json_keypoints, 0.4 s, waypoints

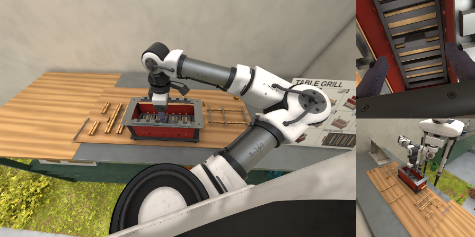R 577 -55 150, 0 0 -100, -95 32 0, 83. Base. Head -16 53. Camera 243 -21 536, 58 -17 -80, -28 -96 0
{"arm": {"points": [576.9, -55.5, 270.1, 625.7, -72.1, 150.0, 527.9, -38.6, 150.1]}, "base": [0.0, 0.0, 0.000], "head": [-0.280, 0.921]}

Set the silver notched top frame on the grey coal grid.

{"arm": {"points": [576.8, -55.5, 267.0, 633.5, -74.7, 147.0, 520.1, -36.0, 147.0]}, "head": [-0.278, 0.920]}
